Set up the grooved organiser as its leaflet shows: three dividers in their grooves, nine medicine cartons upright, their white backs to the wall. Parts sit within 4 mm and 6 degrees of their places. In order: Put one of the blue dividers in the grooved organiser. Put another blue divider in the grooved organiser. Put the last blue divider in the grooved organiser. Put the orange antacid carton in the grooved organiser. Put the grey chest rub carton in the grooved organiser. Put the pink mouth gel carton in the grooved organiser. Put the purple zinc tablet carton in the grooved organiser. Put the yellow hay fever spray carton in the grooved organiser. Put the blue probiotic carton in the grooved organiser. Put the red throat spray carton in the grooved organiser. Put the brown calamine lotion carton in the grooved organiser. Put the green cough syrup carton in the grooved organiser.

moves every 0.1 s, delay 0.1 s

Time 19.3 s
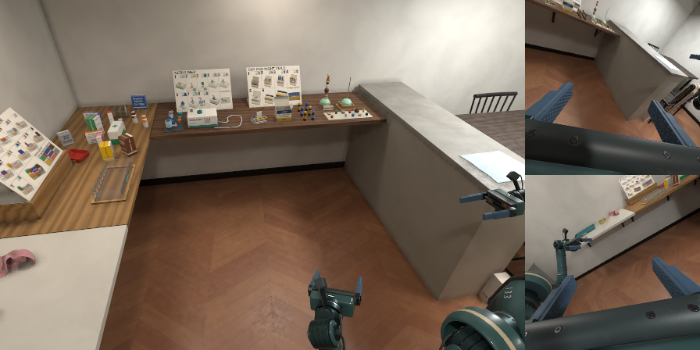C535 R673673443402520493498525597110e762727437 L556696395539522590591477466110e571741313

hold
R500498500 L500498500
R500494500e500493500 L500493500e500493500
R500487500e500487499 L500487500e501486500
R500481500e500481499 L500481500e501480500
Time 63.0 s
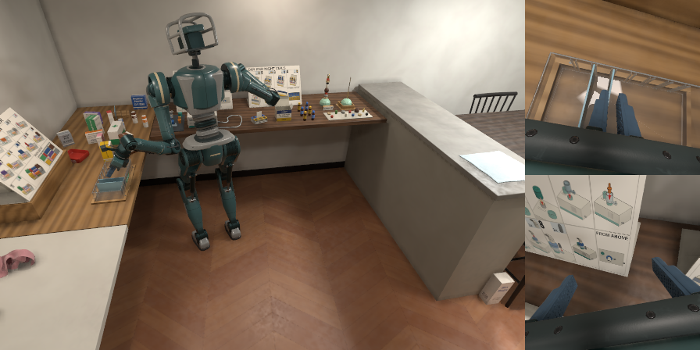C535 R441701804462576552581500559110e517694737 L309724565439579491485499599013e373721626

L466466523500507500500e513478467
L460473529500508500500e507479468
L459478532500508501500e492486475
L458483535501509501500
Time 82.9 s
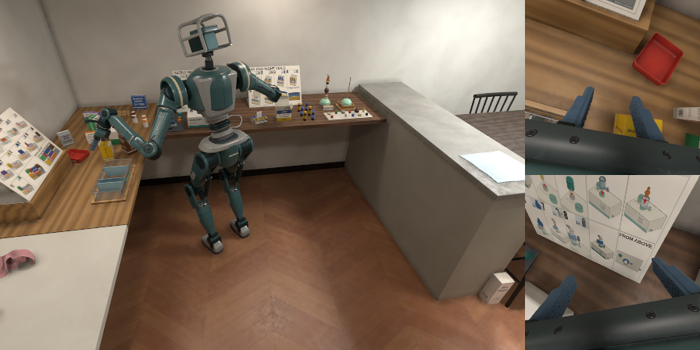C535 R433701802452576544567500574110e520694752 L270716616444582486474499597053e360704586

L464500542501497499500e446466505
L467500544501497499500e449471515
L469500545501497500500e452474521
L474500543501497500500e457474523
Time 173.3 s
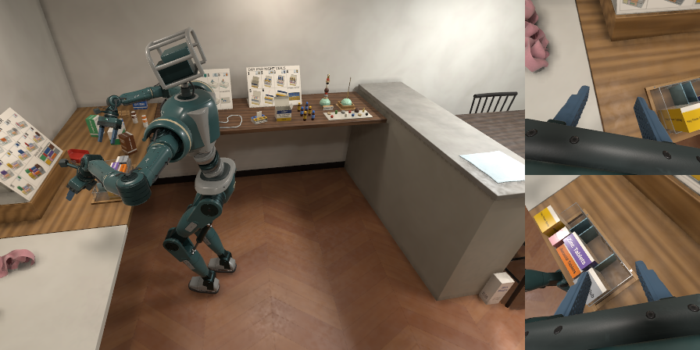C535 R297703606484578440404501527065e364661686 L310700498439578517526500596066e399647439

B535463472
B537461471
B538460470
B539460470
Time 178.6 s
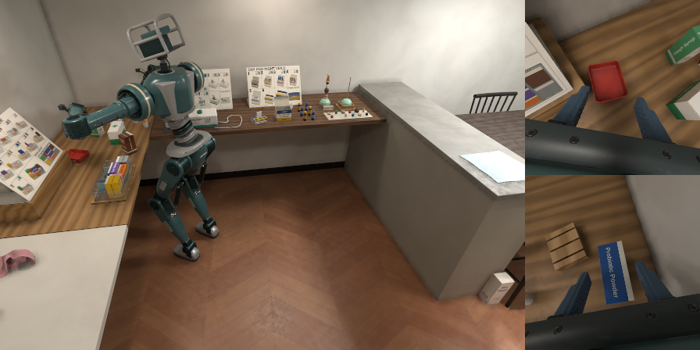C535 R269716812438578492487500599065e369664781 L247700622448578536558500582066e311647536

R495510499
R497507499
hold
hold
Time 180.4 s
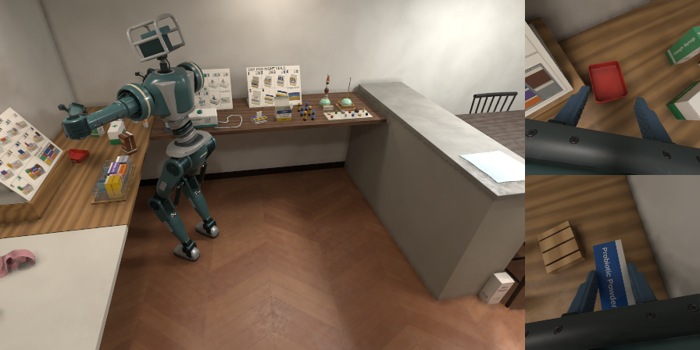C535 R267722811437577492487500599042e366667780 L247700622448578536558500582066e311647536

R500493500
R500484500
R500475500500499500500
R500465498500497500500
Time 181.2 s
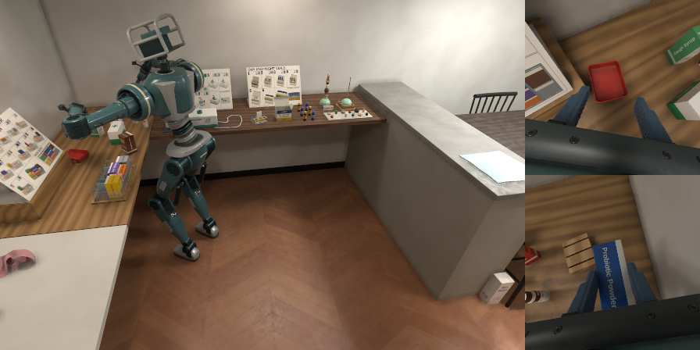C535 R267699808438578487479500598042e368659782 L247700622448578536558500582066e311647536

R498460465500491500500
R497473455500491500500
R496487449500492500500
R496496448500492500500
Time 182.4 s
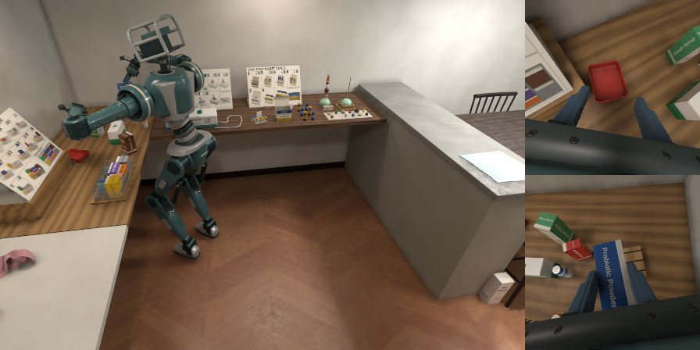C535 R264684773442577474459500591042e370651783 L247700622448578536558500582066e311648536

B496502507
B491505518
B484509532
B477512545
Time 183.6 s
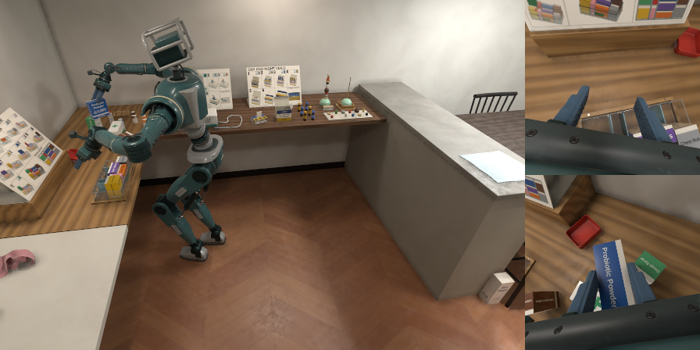C535 R250684684460578451422500563042e340651740 L301700541438578510516500599066e396648492

B469515561
B474513551
B480510540
B487507527
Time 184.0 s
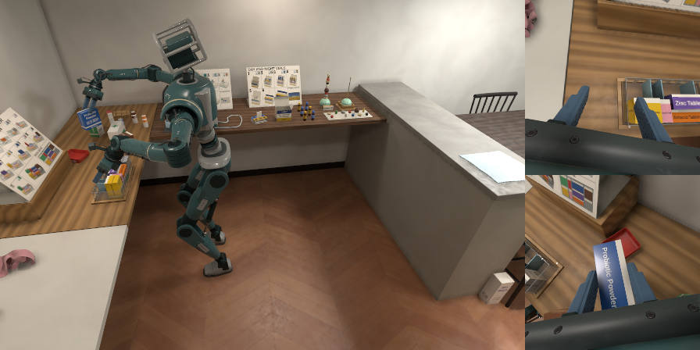C535 R254684655468578446414500551042e336651726 L326700522437577501501500600066e424648488

B494503513
hold
hold
hold
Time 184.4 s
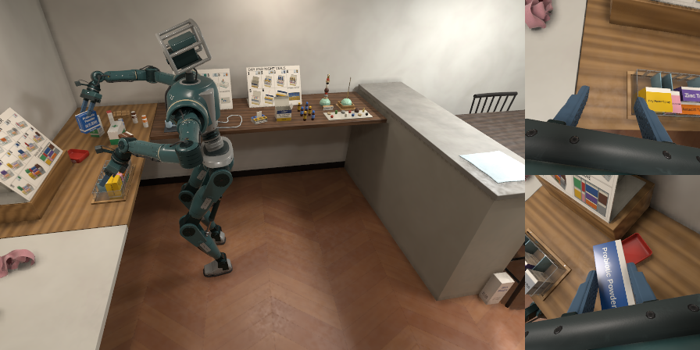C535 R255684649469577445412500548042e334651720 L332700518437578499498500600066e434648487

hold
R504500494500499500500
R509502486500497500500
R517504473500494500500
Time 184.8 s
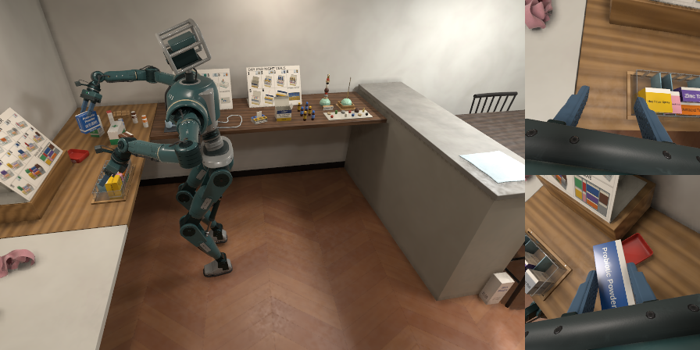C535 R256685647470577444412500547042e334652720 L332700518437578499498500600066e434648487

R523505463500492500500
R528506457500490500500
R530507455500488500500
R530507453500487500500
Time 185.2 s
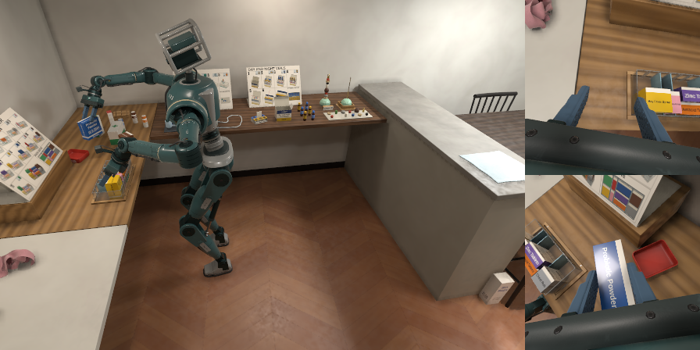C535 R266687632477578441407500536042e332653717 L332700518437578498498500600066e434648487

R530506453500486500500
R530506453500486500500
R531507453500486499500e488500474
R531507453500486499500e489499473
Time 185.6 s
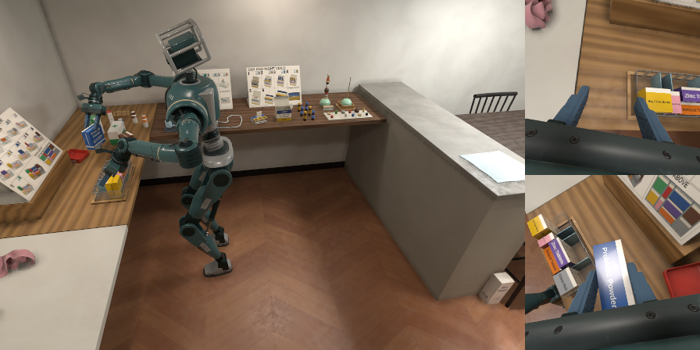C535 R279690612490578438401500516042e328654709 L332700518437578498498500600066e434648487

R530506454500487500500e489503469
R530506454500487500500e490506466
R530506454500487500500e491503464
R530507456500489500500e493504465
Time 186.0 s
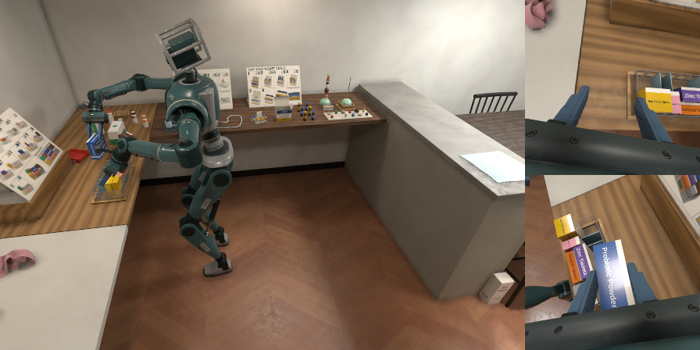C535 R292693592503578438400501497042e323655696 L332700518437578498498500600066e434647487

R527506460500491500500e495502468
R520504470500493500500e497502474
R512502481500496500500
R505501492
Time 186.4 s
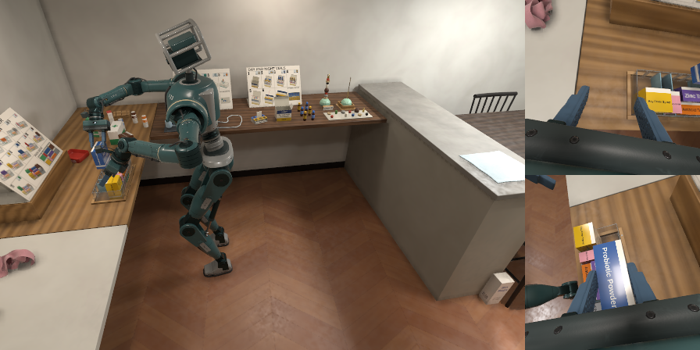C535 R301695577510578439401501485042e321656682 L332700518437578499498500600066e434648487

R502500498
hold
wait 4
R499500501
hold
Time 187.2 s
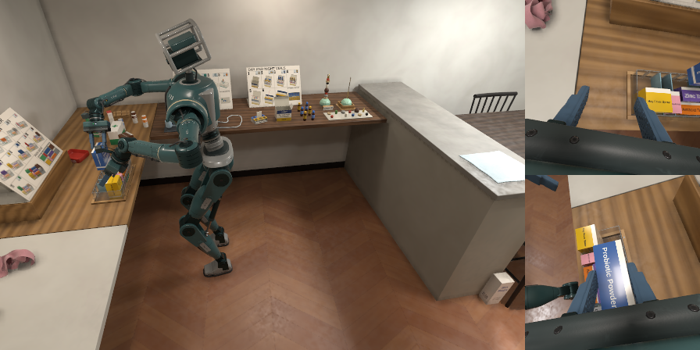C535 R302696576510578439401501484042e321657681 L332700518437578499498500600066e434648487

hold
hold
R499499495
R498500491499499500500
hold
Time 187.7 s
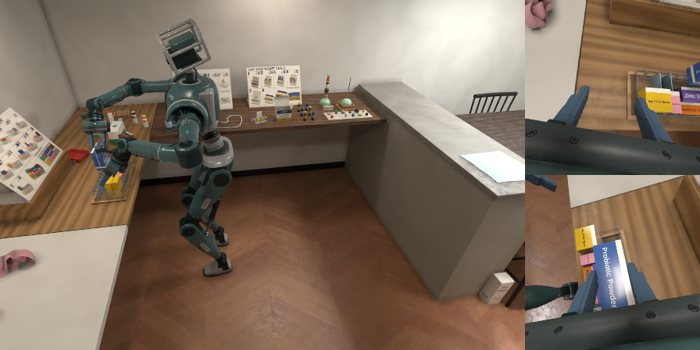C535 R302696575511578439401501484042e321657680 L332700518437578498498500600066e434648487

R500502498
R500506500
R500512500
R501519500
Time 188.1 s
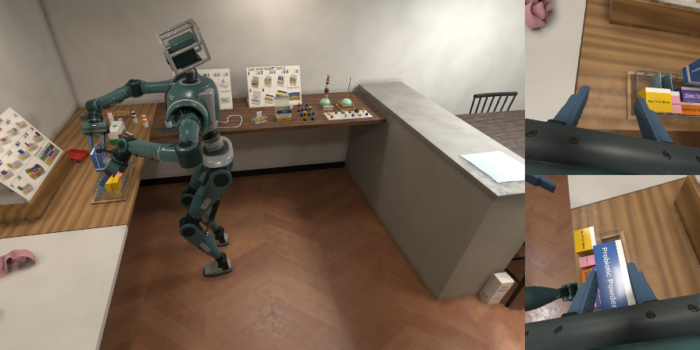C535 R301698573511578438401501483042e321658678 L332700518437578498498500600066e434648487

R502522501
R502521501
R501515501
R501510500
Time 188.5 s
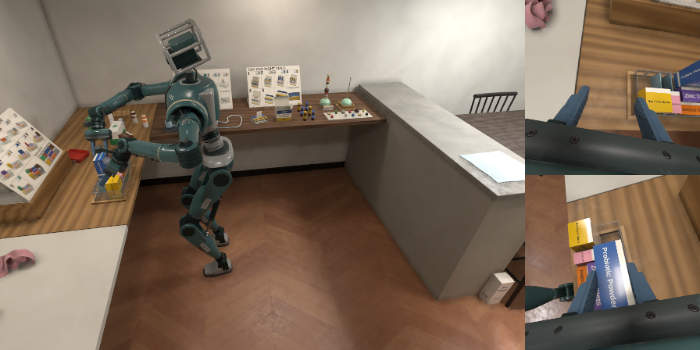C535 R302707574511578438401501483042e321663679 L332700518437578499498500600066e434648487

R501507500
R500504500
hold
hold
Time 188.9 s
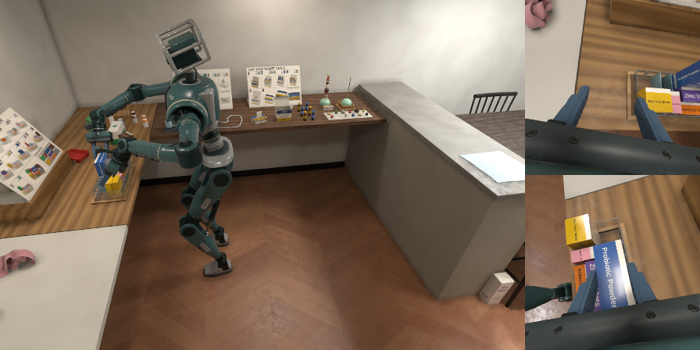C535 R302709574511578438401501483042e321664679 L332700518437578499498500600066e434648487

R500499500
R500500500
R500505500499500501500
R501512500
R500519500
R499522500500501500500
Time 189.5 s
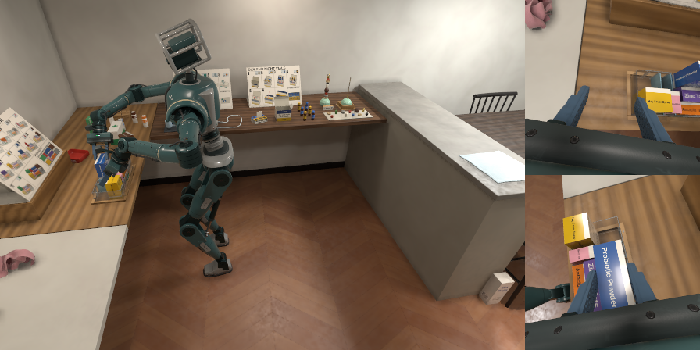C535 R302711574510577437401499483042e322665679 L332700518437578499498500600066e434648487

R499519500
R499514500
R499509500
R500506500
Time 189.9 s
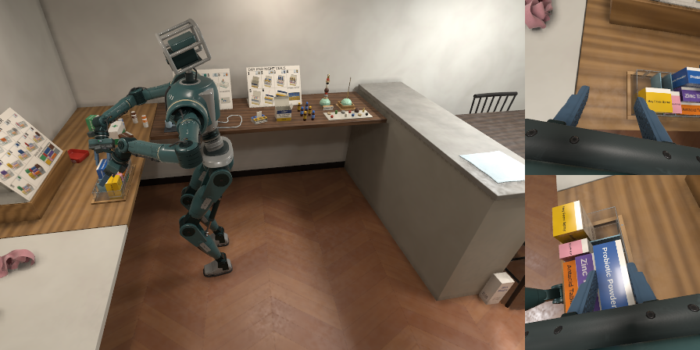C535 R302719574510577437401499484042e322669678 L332700518437578499498500600066e434648487

R500503500
hold
hold
R500500500500500500537
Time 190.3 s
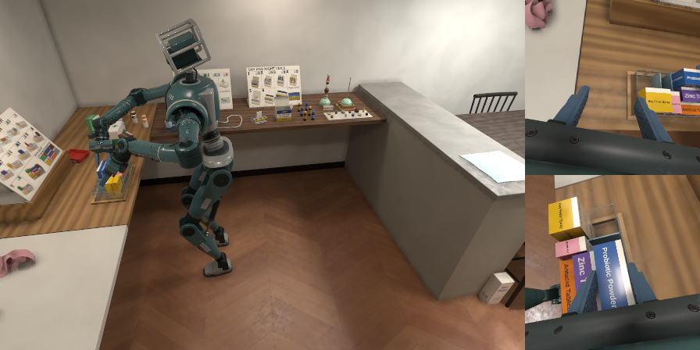C535 R302721573510577437401500484042e323670678 L332700518437578499498500600066e434648487

hold
hold
hold
hold
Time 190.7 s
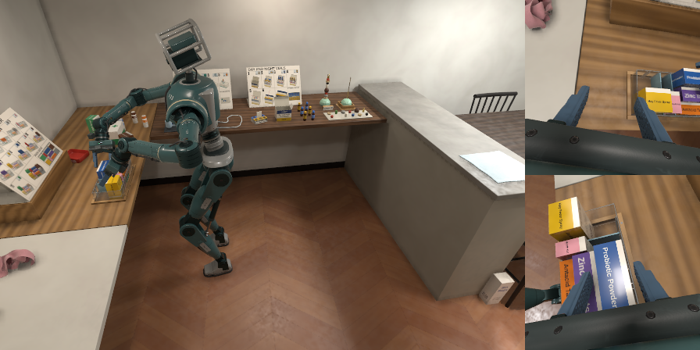C535 R302721573510577437401500484069e323670678 L332700518437578499498500600066e434648487

hold
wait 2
R500499500
R500497500
R500493501
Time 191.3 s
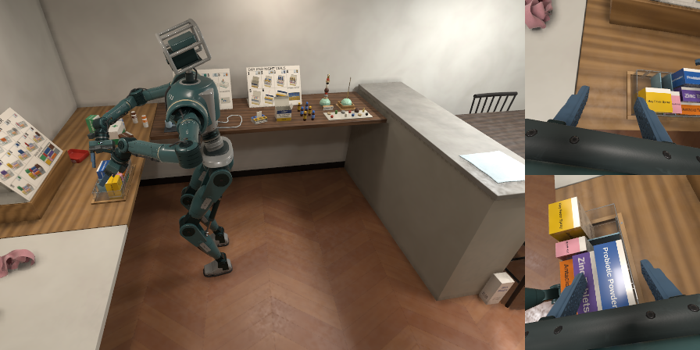C535 R302721573510577437401500484079e323670678 L332700518437578499498500600066e434648487

R499486503
R497481508
R493481521500503500500
R488485535500506500500
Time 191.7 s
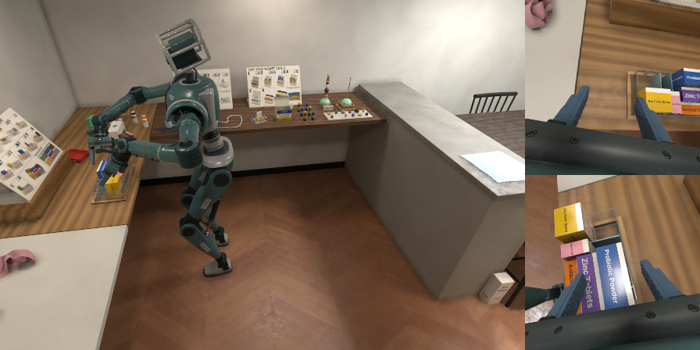C535 R301715575510577437401500484079e322668680 L332700518437578499498500600066e434648487

R484492546501508500500
R482497550501509500500
R482499552501510500500
R482500552501511499500
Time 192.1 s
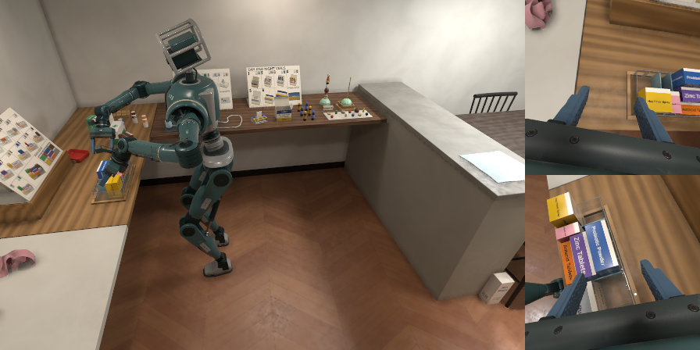C535 R295711593503578437400499495079e324665696 L332700518437578499498500600066e434648487

R482500552501511499500e515493539
R481500553501512500500
R481500552501512500500
R482501553501512500500
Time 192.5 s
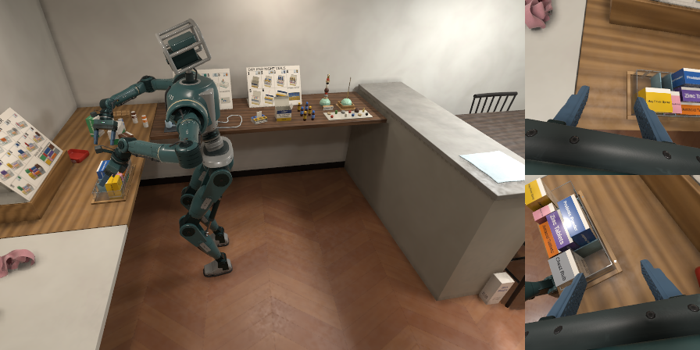C535 R288711615492579439401500512079e331662713 L332700518437578499498500600066e434648487

R482501552501512499500
R482500552501512500500
R481500553501513500500
R481500553501513500500
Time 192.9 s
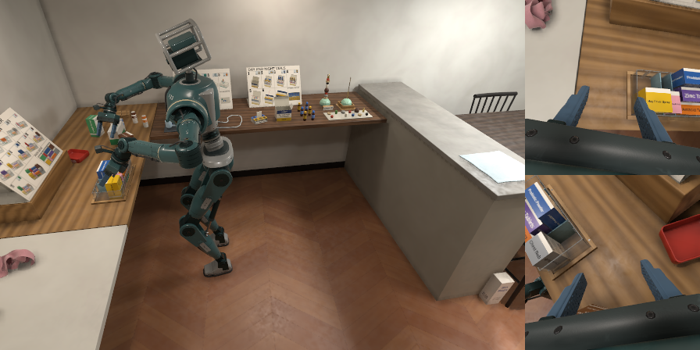C535 R280711637482579442404500529079e339661726 L332700518437578499498500600066e434648487

R481500554501513499500
R482500554501513499500e517492517
R482500553501513500500
R482500553501513500500
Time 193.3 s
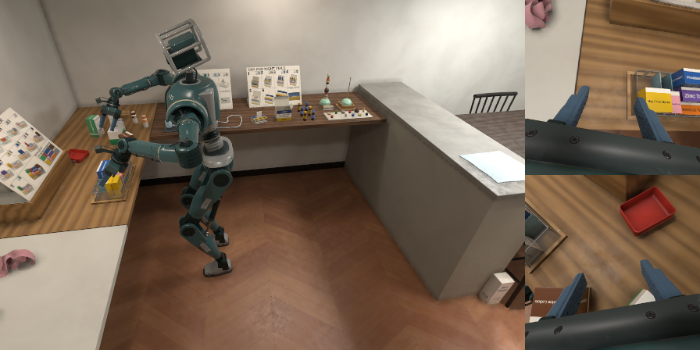C535 R272711663471580448413500549079e349658736 L332700518437578499498500600066e434648487

R482500554501513499500
R482500554501513499500
R482501553501513500500
R482501554500512500500
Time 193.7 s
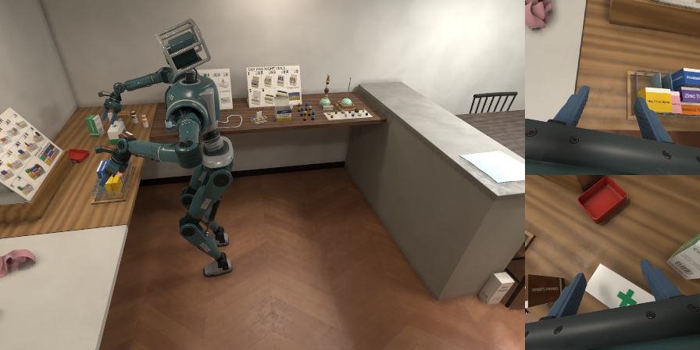C535 R265711682463581454422500563079e353658739 L332700518437578499498500600066e434648487

R482500554500512500500
R483500553501511499500
R483500553501511499500
R482500553501510500500
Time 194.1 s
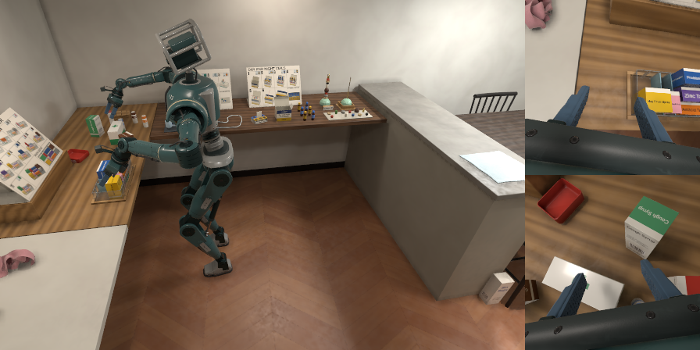C535 R258711705457581461434500575079e355658740 L332700518437578499498500600066e434648487

R484501551501510500500
R485500546501509500500
R489500534500506499500
R493500522500503500500
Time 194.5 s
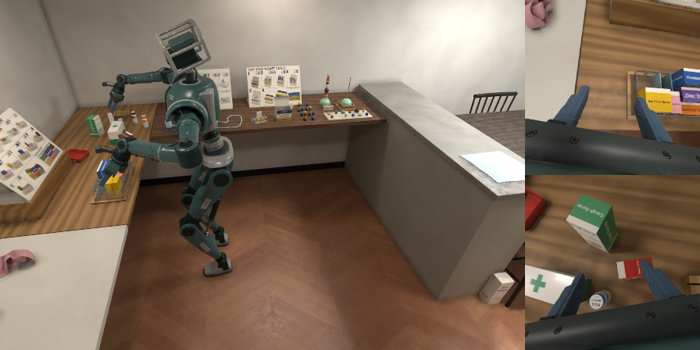C535 R251711727452582469445500584079e352659738 L332700518437578499498500600066e434648487

R496500511
R499500503501501500500
hold
R500500500
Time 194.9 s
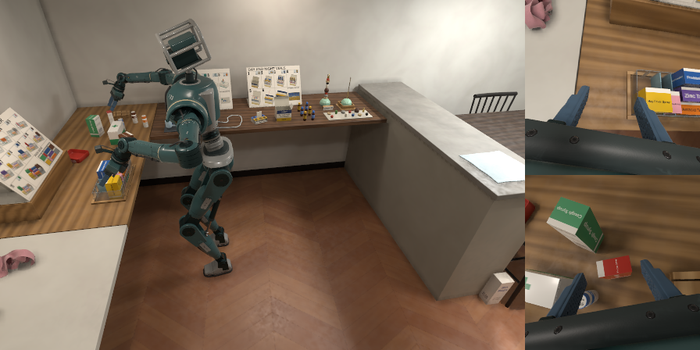C535 R249711732451582470448500585079e350659736 L332700518437578498498500600066e434648487

R499501500
R498504499500501500500
R497509498500502500500
R495516498501502500500
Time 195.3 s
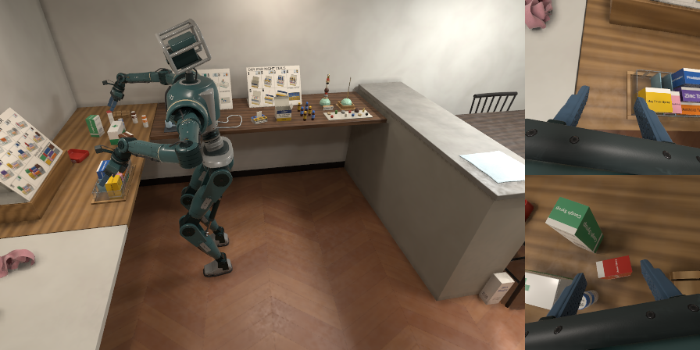C535 R249712732451582471449500586079e349660736 L332700518437578499498500600066e434648487

R493521497e494505492
R493520496e493505491
R494516497
R496511497
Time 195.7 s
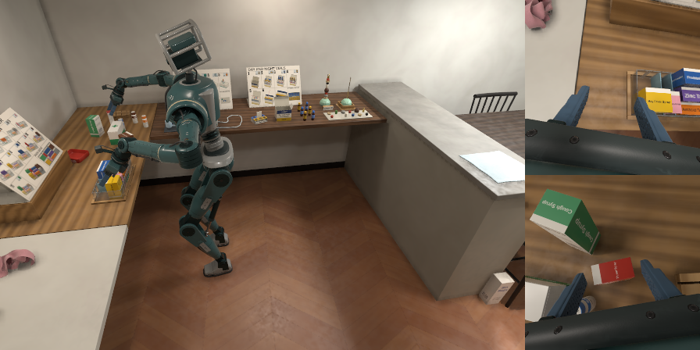C535 R246719731451582472450499587079e347662733 L332700518437578498498500600066e434648487

R498507499
R499503499
hold
R500500500
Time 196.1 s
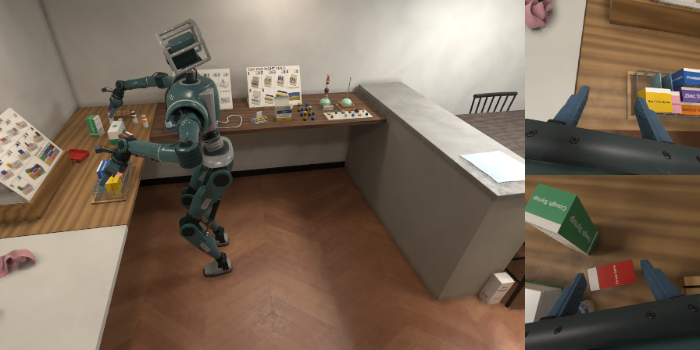C535 R245723730451582472450499587079e345664731 L332700518437578499498500600066e434648487

hold
R500500501500501500460
R500500500500500501460
R500500500500500500460
R500500500500500500460
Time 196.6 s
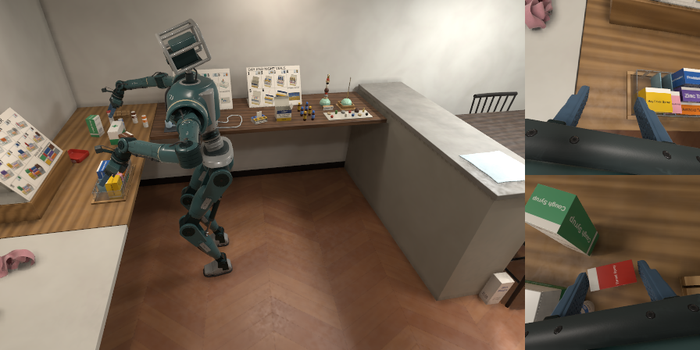C535 R245723730450582472450499587067e345664731 L332700518437578499498500600066e434648487

R500500500500500500460
R500500500500500500490
R500500500500500500490
R500500500500500500490
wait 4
R500496500
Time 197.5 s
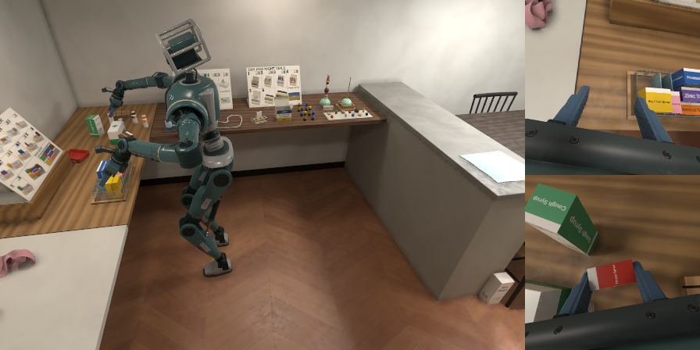C535 R245723730450582472450499587056e345664731 L332700518437578499498500600066e434648487

R500492500
R500483500500501500500
R501475499500502500500
R501464498500504500500
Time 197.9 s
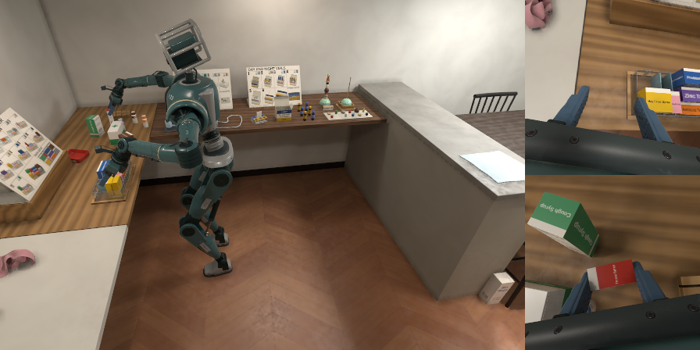C535 R245716730450582473452499588056e346661733 L332700518437578499498500600066e434648487

R501456496500507500500
R502450491500510500500
R504449486500512500500
R507453476499512500500
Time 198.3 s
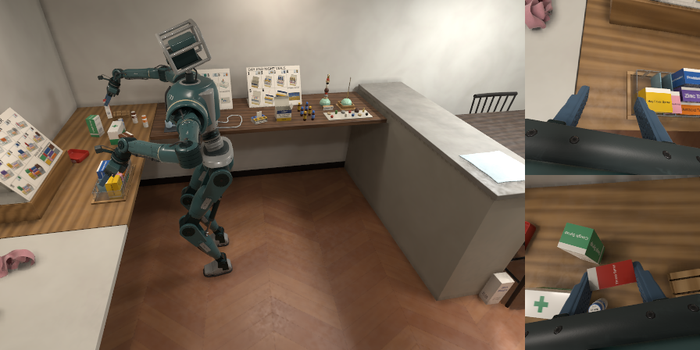C535 R246699728447582479462499592056e350655736 L332700518437578498498500600066e434648487

R510462466499513501500
R513476457500513500500
R514489452500513500500
R514496449499511500500e496495497
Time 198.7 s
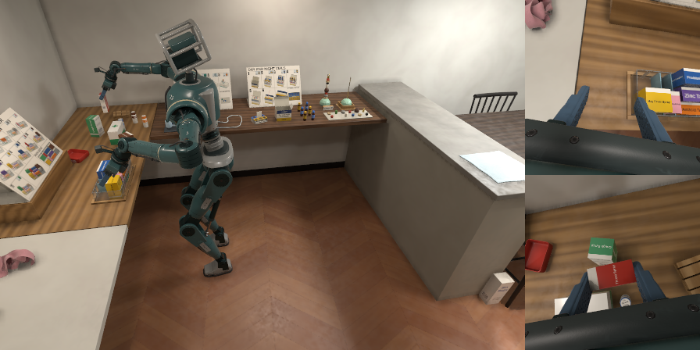C535 R251686713444582489479499598056e353649739 L332700518437578498498500600066e434648487

R513499453499510500500e494494495
R510500465499507500500
R506501477499504500500
R503500489
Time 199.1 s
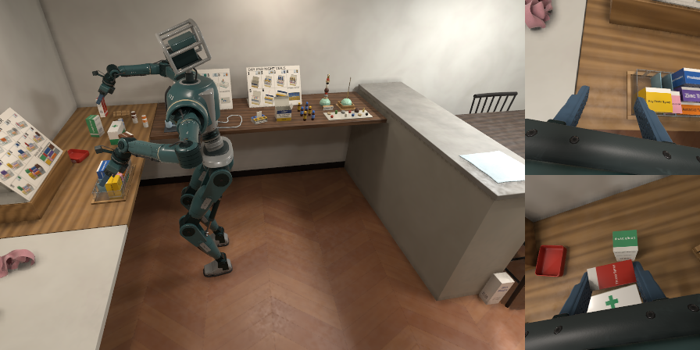C535 R255685695442582496492499600056e351647737 L332700518437578499498500600066e434648487

R501500497
hold
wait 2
B500502498
B499506496
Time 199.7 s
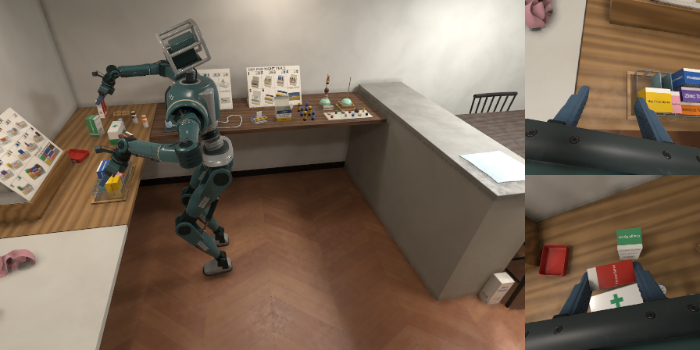C535 R256685694443582496493500600056e351647737 L332700518437578499498500600066e434648487

B498509495
B498512494
B498515492
B497518490
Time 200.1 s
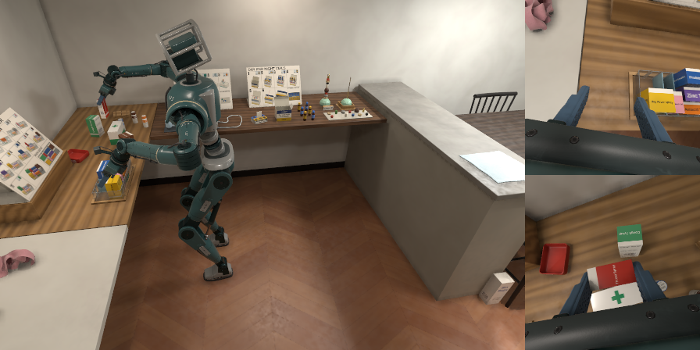C535 R259685692442582497494500600056e354647733 L331700515437578500500500600066e433648482

B496521489
B496524487
B496526486
B495528485
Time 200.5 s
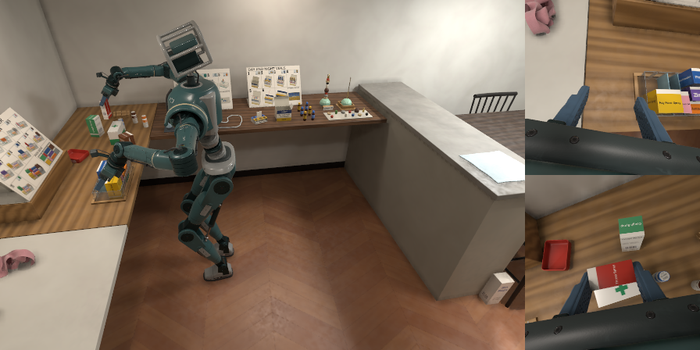C535 R264685689442582499498500600056e360647728 L331700510437578502503500600066e431648475

B495530484
B495533482
B495535481
B494536480
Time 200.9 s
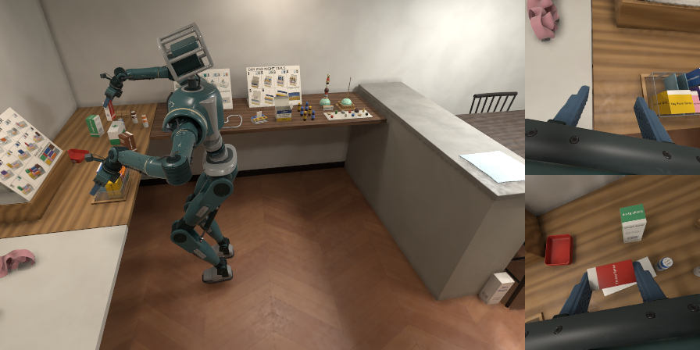C535 R272685684442582501502500600056e369647719 L329700502437578505508500600066e428648462

B494537480
B494538479
B494540478
B493540478
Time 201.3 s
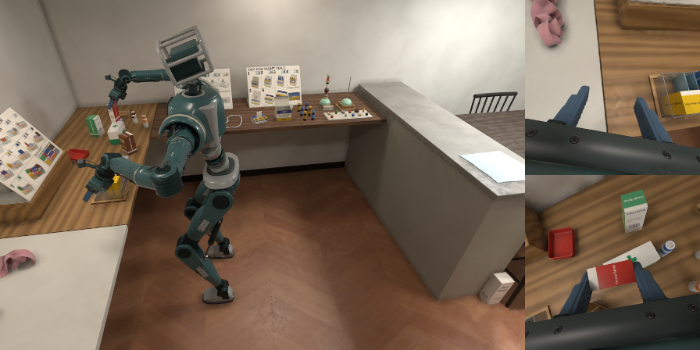C535 R281685678443582505509500600056e380647707 L327700492438578509514500599066e424648447

B493541478
B493541478
B494541478
B494541478
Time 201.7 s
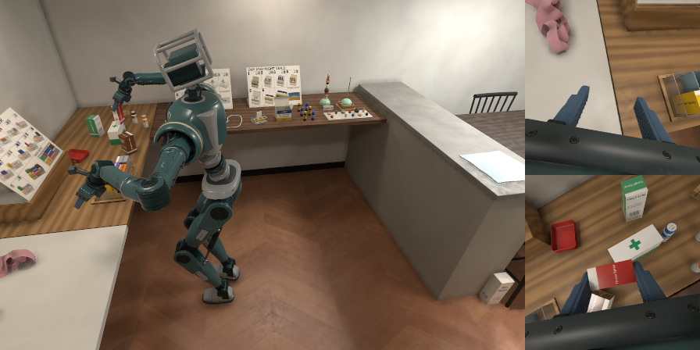C535 R291685669443582509516500599056e393647689 L324700480438578513521500598066e416648426

B494540478
B493539478
B493539479
B494538480
